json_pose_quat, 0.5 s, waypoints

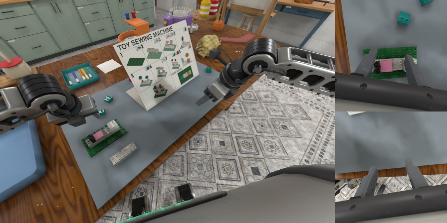R 394 -227 153, 35 24 -90, 57 -82 0, 54. L 431 203 113, 36 9 -93, 23 -97 0, 54. Base. Head -14 52. Camera 113 -18 483, 60 -15 -79, -24 -97 0
{"right": {"position": [0.394, -0.227, 0.153], "rotation": [0.065, -0.931, -0.292, -0.209], "gripper": 0.054}, "left": {"position": [0.431, 0.203, 0.113], "rotation": [0.023, -0.976, -0.113, -0.186], "gripper": 0.054}, "base": [0.000, 0.000, 0.000], "head": [-0.241, 0.908]}

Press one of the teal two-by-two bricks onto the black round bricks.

{"left": {"position": [0.548, 0.186, 0.105], "rotation": [-0.038, -0.963, 0.182, -0.196]}}
